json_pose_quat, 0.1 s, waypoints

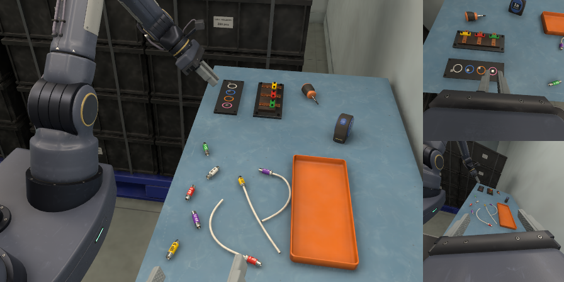R 447 -119 1033, -1 99 -16, 90 7 42, 110. L 266 628 892, 70 7 -71, 10 -99 0, 16. Camera 556 -427 1488, -22 77 -60, 96 27 -1
{"right": {"position": [0.447, -0.119, 1.033], "rotation": [0.349, -0.403, -0.644, -0.548], "gripper": 0.110}, "left": {"position": [0.266, 0.628, 0.892], "rotation": [0.018, -0.925, -0.047, -0.377], "gripper": 0.016}}

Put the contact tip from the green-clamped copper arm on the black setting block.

{"right": {"position": [0.448, -0.119, 1.033]}, "left": {"position": [0.249, 0.626, 0.907], "rotation": [0.016, -0.925, -0.046, -0.377]}}
